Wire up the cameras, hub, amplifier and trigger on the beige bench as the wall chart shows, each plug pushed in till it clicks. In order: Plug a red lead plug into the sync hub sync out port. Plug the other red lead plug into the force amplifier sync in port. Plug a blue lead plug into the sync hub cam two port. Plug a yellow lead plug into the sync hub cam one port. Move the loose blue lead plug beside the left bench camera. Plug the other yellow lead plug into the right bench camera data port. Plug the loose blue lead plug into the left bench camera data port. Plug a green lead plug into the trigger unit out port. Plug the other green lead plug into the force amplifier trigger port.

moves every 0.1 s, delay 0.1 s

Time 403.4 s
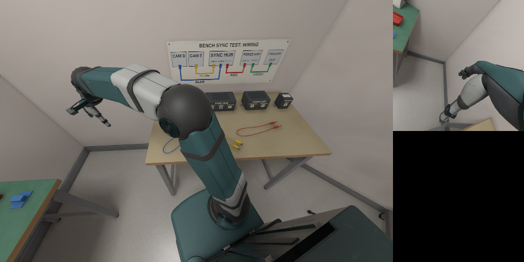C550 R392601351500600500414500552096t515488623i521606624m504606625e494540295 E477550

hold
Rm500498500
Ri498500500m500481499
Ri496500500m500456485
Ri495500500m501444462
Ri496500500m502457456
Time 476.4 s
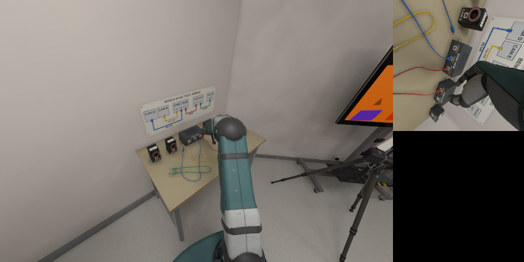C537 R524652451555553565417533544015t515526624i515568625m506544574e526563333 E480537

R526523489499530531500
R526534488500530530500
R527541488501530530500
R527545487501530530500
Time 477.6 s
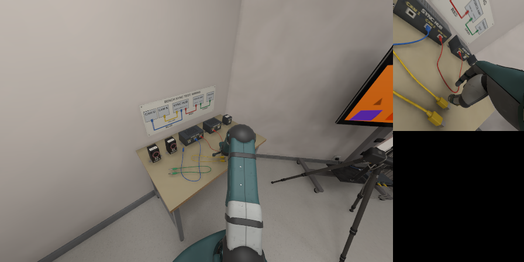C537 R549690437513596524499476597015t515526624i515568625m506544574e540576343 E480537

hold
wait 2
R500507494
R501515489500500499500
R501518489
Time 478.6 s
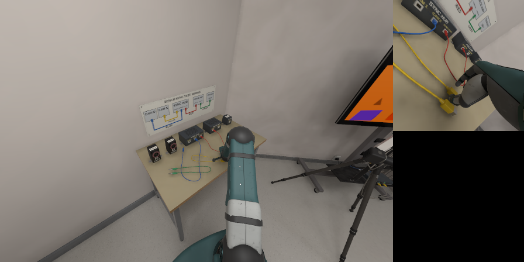C537 R550698433514596524499476597015t515526624i515568625m506544574e540580345 E480537

hold
hold
Rt500504500i500496500
hold
Ri500496500
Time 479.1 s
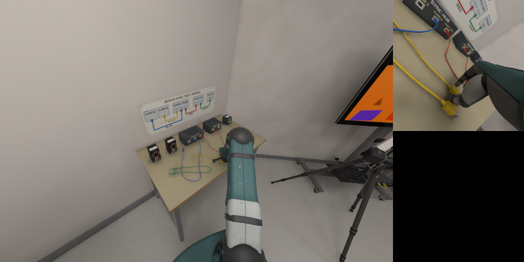C537 R550700433514596524499476597012t515528624i515566625m506544574e541581346 E480537

Rt500503500i500496500
Rt500503500i500496500
Ri500495500
Rt500503500i500495500
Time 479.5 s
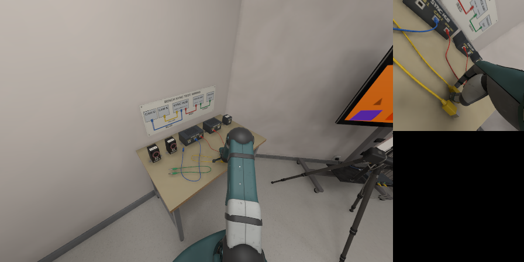C537 R550700433514596524499476597006t515532624i516562625m506544574e541581346 E480537

Rt500503500i501495500
Ri500499500
Ri501496498
Rt500506498i501492497m500500497
Rt501509497i502488496
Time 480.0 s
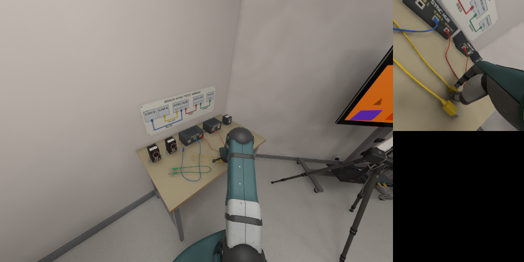C537 R550700433514596524499476597003t515533624i516559626m506544574e541581346 E480537

Rt501510497i501490497m500500497
Rm500500497
Rt501510497m500500497
Rm500500497
Rm500500497
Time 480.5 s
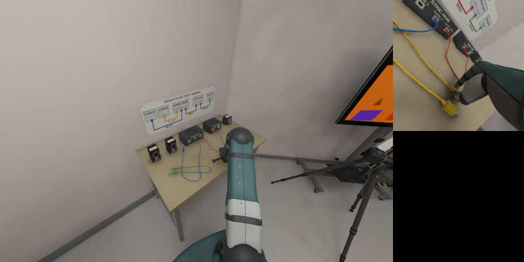C537 R550700433514596524499476597002t515534624i516557625m506544569e541581346 E480537

R500500500500499499500
R500500501500496496500m500500497
R499500501501493491500
R498501500501488486500m500500497
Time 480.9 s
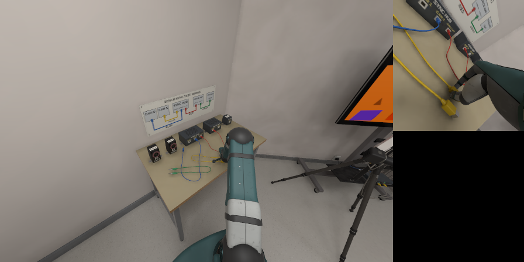C537 R550700433517595525495476597002t515534624i516557625m506544566e540581346 E480537

R498502500500484481500
R500503501501482477500
R502503502502481475500m500501498
R503503504503482474500
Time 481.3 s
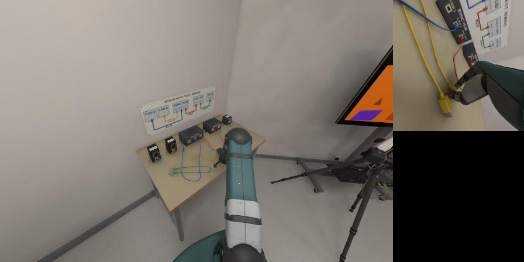C537 R550700433534589531471479593002t516534624i516557625m506544564e539582347 E480537

R505503506503483474500
R509503509502485476500
R511503510501488479500
R510502509501491484500
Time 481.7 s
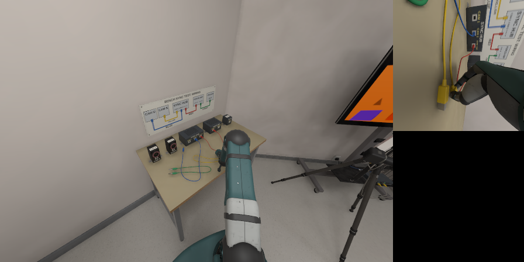C537 R553701436554571545443492582002t515534624i516557625m507545563e539586348 E480537

R507502506501494489500t501507498i501493498
R504501503500497494500t500502499i500498499
Rt500499500i500501500
Rt500497500i500503500
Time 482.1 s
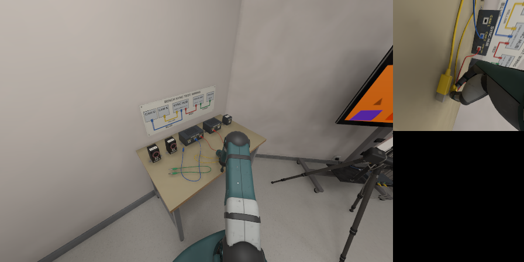C537 R556701439561560551435502576003t515533624i516558625m507545563e540588349 E480537

Rt500495500i499505500
Rt500491500i499510500m500498504
Rt500494500i499508500m500499504
Rt500497500i500505500m500500506
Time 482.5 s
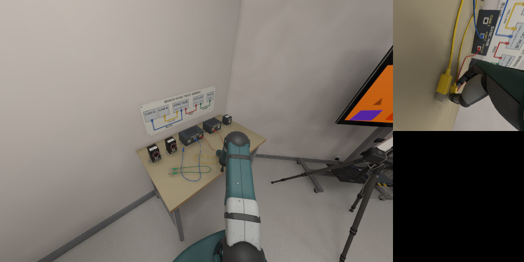C537 R556701439561560551435502576012t515527624i515565625m507544564e540588349 E480537

Rm500500504
Rm500498505
Rm500498504
Rm500499504
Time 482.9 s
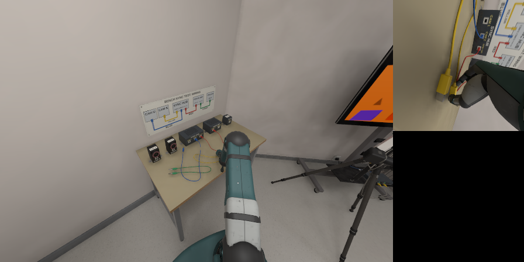C537 R556701439561560551435502576015t515526624i515568625m507543570e540588349 E480537

hold
hold
R500489500499501501500m500501501
R500478501498502504500
R501474502494507511500
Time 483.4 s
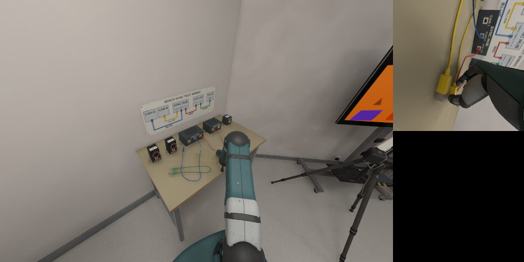C537 R556700439561561550435502576015t515526624i515568625m507543573e540587349 E480537

R502478502490511517500
R502483502490511516500
R501489502492509512500
R501495501495505507500
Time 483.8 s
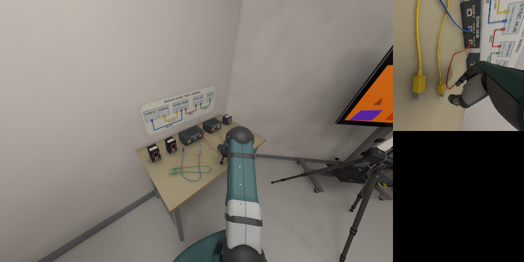C537 R557691439554576536445499584015t515526624i515568625m507543574e540579345 E480537

hold
hold
hold
hold
R505495492500502501500
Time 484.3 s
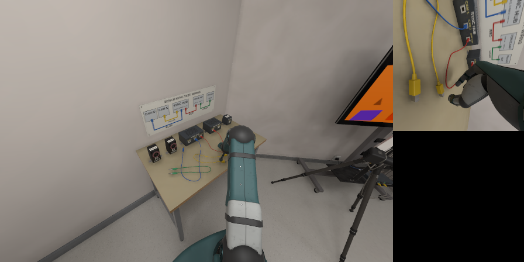C537 R557690440551581530449500586015t515526624i515568625m507543574e540578344 E480537

R512489483499504502500
R520481472499507504500
R525477465498510505500
R531473458498512506500
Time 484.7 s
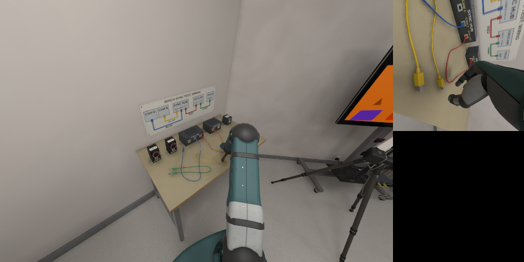C537 R561686433550583526454499589015t515526624i515568625m507543574e542572340 E480537

R535471453498514506500
R537471450498515506500
R538474449497516507500
R539477448497517507500
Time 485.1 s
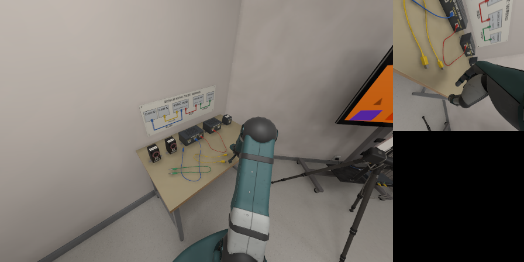C537 R574674414546587516472498596015t515526624i515568625m507543574e546558327 E480537

R541480447498518507500
R542483445498519507500
R541485445498519507500
R538488450499518506500
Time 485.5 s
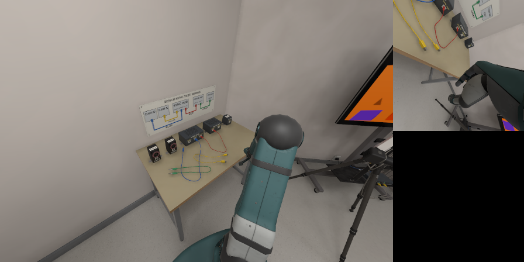C537 R587667395540591504493498600015t515526624i515568625m507543574e550548312 E480537

R534491456499516505500
R527493466499513504500
R520495476499509503500
R512498487
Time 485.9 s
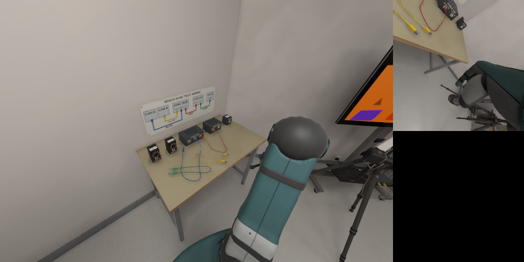C537 R602662375531595494519500598015t515526624i515568625m507543574e551544302 E480537

R505500494499502500500
R502500498
R501500499500500500500
B500500501
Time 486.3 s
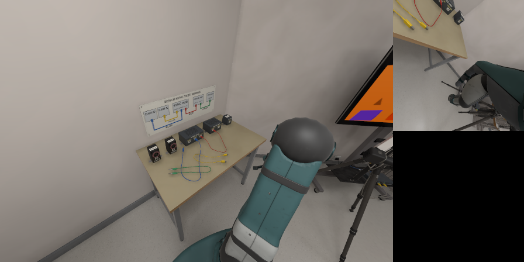C537 R604661372530595492523501597015t515526624i515568625m507543574e552543300 E480537

B500500504
B500500510
B500500517
B500500525
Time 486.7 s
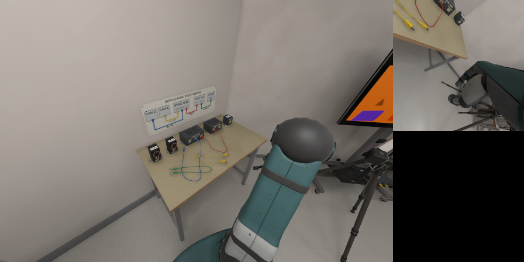C537 R605661372530595492523501597015t515526624i515568625m507543574e552543300 E480537

B500500532
B500500538
R499500500 B500500544
B500500551
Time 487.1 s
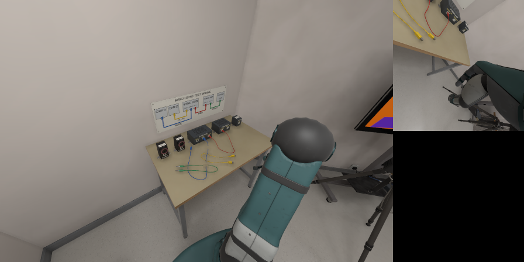C537 R605661372530595492523501597015t515526624i515568625m507543574e551543300 E480537

B500500557
R500499501 B500500562
B500500567
B500500572
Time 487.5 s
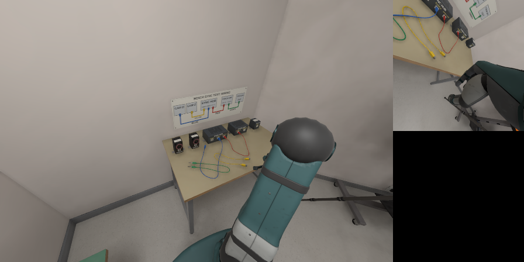C537 R604661372530595492523501597015t515526624i515568625m507543574e551543301 E480537

R499500500 B500500576
B500500579
B500500582
B500500585
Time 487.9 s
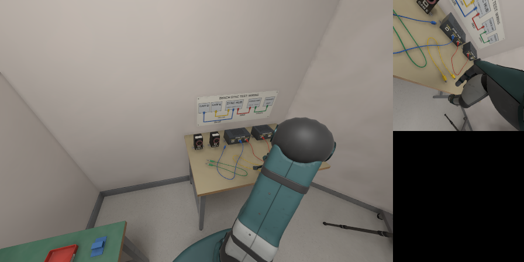C537 R604661372530595492523501597015t515526624i515568625m507543574e550543301 E480537

B500500586
B500500587
B500500588
B500500589
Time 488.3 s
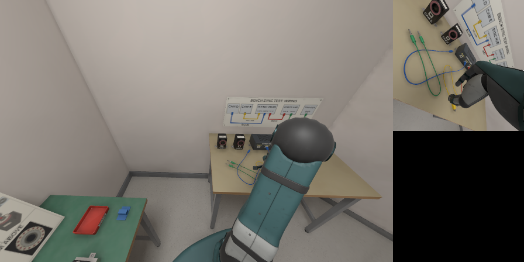C537 R604661372530595492523501597015t515526624i515568625m507543574e552543300 E480537

B500500588
B500500587
B500500585
B500500582
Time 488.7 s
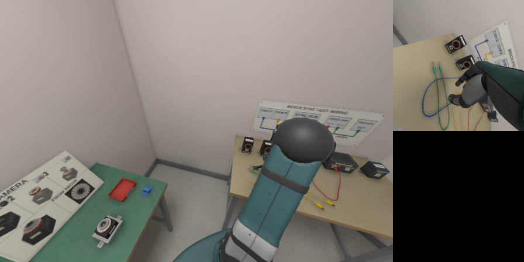C537 R604661372530595492523501597015t515526624i515568625m507543574e552543300 E480537

B500500579
B500500576
B500500572
B500500567
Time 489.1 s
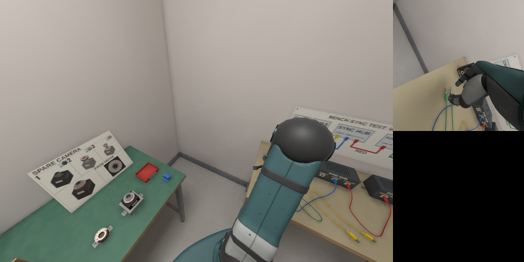C537 R604661372530595492523501597015t515526624i515568625m507543574e552543300 E480537

R500500500 B500500562
B500500557
B500500551
R500500500 B500500544
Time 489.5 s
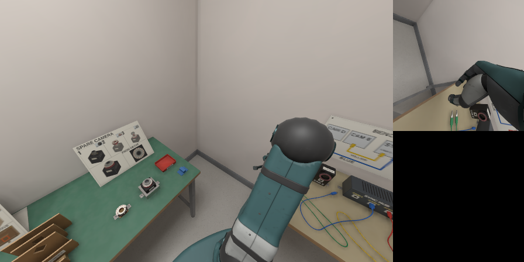C537 R604661372530595492523501597015t515526624i515568625m507543574e551543300 E480537

B500500538
B500500531
R500500500 B500500524
B500500517
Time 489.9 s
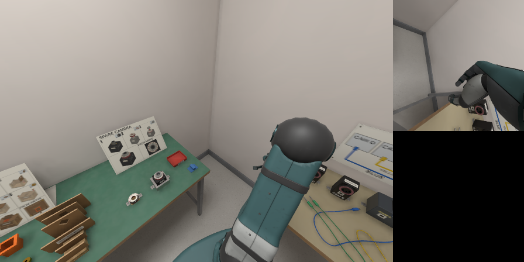C537 R604661372530595492523501597015t515526624i515568625m507543574e552543300 E480537

R501500499 B500500510
B502500504
B512500501
B527500500
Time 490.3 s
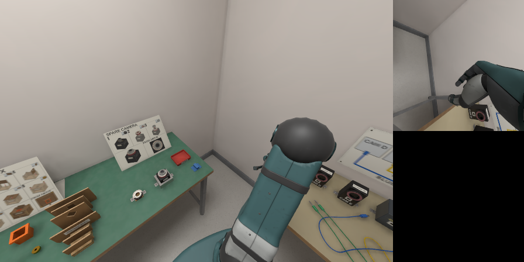C537 R605661371530595492523501597015t515526624i515568625m507543574e552543300 E480537

R499501503 B542500500
B553500500
B558500501
B558500501
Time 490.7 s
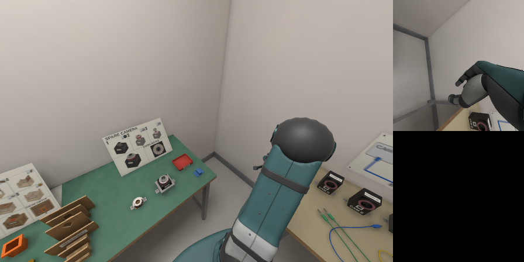C537 R604661372530595492523501597015t515526624i515568625m507543574e552543300 E480537

B553500501
B543500501
B529500501
B513500500
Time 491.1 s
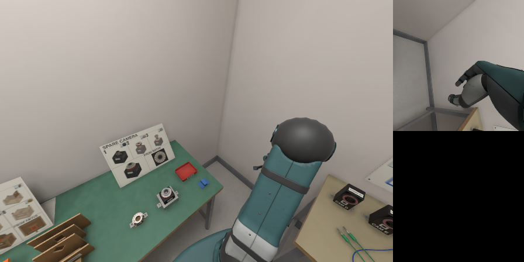C537 R605662371530595492523501597015t515526624i515568625m507543574e552543299 E480537

B502500495
B499500488
B499500479
B500500470
